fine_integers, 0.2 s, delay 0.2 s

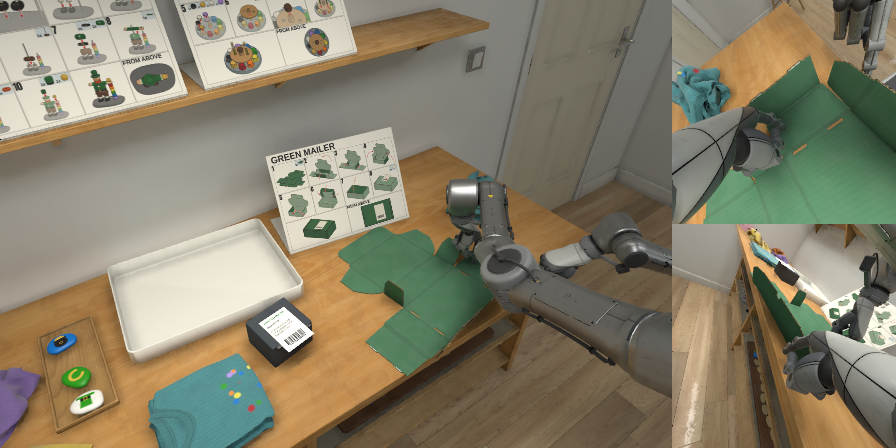R 457 -206 845, 6 5 -100, 72 69 8, 0, tips 27 85 102, 31 119 131, 5 44 70, -11 41 63. L 678 -107 861, 0 40 -91, 1 91 40, 0, tips 27 -86 102, 32 -118 132, 6 -43 70, -11 -40 63. Base. Camera 174 795 1780, 59 -52 -62, -67 -74 -2
45666,-20621,84515,12229,28538,1080,0,2717,8502,10180,3087,11880,13121,547,4398,7017,-1063,4089,6349,67831,-10716,86082,115,30739,6477,0,2729,-8556,10154,3180,-11830,13154,578,-4329,6970,-1085,-4049,6318,0,0,0

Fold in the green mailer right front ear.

48868,-20794,86446,16839,26388,-1574,0,2726,8507,10172,3066,11928,13068,566,4355,6990,-1067,4047,6369,67834,-10389,85050,42,30726,6520,0,2775,-8615,10133,3086,-11970,13046,554,-4282,6922,-1083,-4034,6307,3,1,-3
